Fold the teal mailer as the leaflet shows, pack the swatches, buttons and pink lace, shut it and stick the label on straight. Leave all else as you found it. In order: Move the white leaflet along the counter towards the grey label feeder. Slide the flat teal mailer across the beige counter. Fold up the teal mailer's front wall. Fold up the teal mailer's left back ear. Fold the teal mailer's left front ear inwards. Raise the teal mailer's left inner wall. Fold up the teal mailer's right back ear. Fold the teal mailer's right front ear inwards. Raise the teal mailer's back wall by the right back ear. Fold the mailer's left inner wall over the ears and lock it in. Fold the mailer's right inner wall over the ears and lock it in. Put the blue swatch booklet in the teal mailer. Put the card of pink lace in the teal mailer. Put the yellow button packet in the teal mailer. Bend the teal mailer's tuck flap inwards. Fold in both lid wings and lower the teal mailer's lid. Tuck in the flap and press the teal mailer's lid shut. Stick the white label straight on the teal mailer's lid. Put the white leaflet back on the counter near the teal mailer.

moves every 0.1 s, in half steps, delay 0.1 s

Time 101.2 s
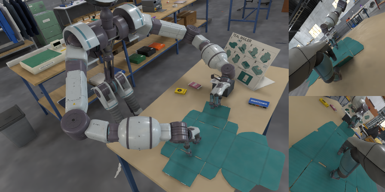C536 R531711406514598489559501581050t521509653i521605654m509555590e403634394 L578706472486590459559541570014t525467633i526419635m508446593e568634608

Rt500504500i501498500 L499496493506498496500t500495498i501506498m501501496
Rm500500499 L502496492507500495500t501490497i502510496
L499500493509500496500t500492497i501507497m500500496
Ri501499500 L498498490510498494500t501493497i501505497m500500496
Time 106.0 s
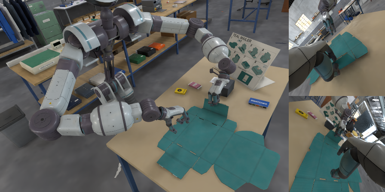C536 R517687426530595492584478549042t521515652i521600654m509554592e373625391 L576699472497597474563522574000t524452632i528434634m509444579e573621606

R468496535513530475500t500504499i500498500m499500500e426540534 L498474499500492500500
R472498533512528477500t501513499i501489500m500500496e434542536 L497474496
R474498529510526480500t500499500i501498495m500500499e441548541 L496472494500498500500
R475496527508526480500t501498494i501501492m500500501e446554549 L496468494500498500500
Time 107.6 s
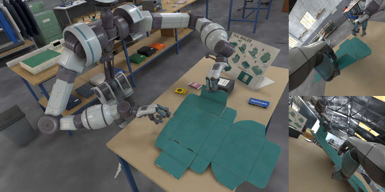C536 R498697447567571479567429478030t523523638i524593638m508554592e330672447 L571669466499597474558522578000t524453633i529435634m509444579e576608608

R505544498t500499499i500501499m500500499e505516525 L501500498
R501522498t500500498m500500501e503504508
Ri500502500 L500500500
hold
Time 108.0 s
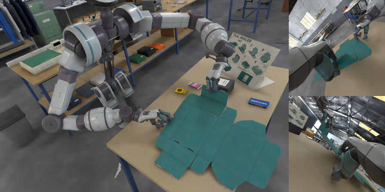C536 R499705447567571478567429478030t524523636i524593636m508554592e330676453 L572669466498596474558522578000t525453633i528434634m509444579e576608608

hold
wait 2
R499502502
R496502503 L499498502
hold
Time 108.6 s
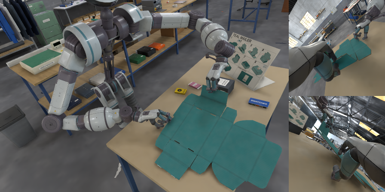C536 R499705447567571478567429478030t524523635i524593637m508554593e330676453 L572669466498596474558522578000t525453633i528434634m509444579e576608608

hold
hold
hold
hold
hold
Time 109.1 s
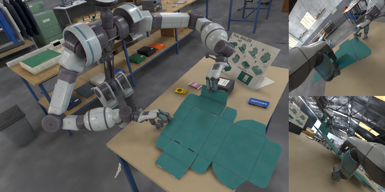C536 R498705447567571478567429478030t524523635i524593637m508554593e330676454 L571669466498596474558522578000t525453633i528434634m509444579e576608609

hold
hold
hold
hold
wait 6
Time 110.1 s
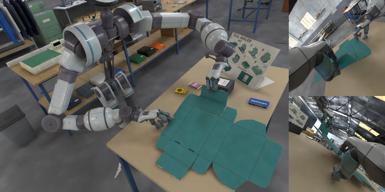C536 R498705447567571478567429478030t524523635i524593637m508554593e330676454 L571669466498596474558522578000t525453633i528434634m509444579e576608609

hold
hold
hold
hold
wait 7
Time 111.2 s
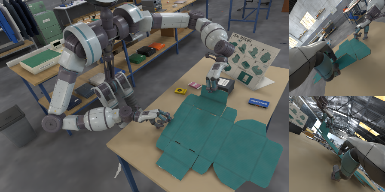C536 R498705447567571478567429478030t524523635i524593637m508554593e330676454 L571669466498596474558522578000t525453633i528434634m509444579e576608609

hold
hold
hold
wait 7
R512500490
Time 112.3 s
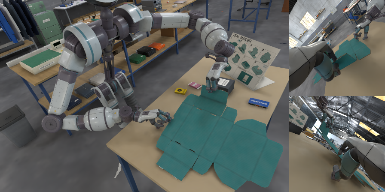C536 R498705447567571478567429478030t524523635i524593637m508554593e330676454 L571669466498596474558522578000t525453633i528434634m509444579e576608609

R524500479 Lt505487494i502512492
R530500473
R530502473
R530500473
